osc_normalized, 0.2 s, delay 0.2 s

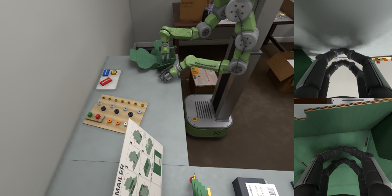R 440 -106 40, 0 0 -100, -1 100 0, 0, tips 19 -6 145, 18 6 143, -18 7 146, -18 -5 145. L 471 105 26, 82 1 -58, -2 100 -1, 0, tips 18 6 145, 18 -3 145, -18 -3 146, -18 6 146. Base. Camera 450 1085 852, 11 -67 -73, -99 -7 -8

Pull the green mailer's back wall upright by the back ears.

[0.003, 0.001, -0.038, 0.064, 0.007, 0.000, 1.00, 0.000, 0.000, 0.000, 0.000, 0.000, 0.000, 0.000, 0.000, 0.000, 0.000, 0.000, 0.000, 0.000, 0.101, 0.118, -0.004, 0.077, 0.017, 1.00, 0.000, 0.187, 0.104, 0.000, -0.239, 0.167, 0.000, -0.241, 0.169, 0.000, 0.230, 0.164, 0.000, 0.000, 0.000]
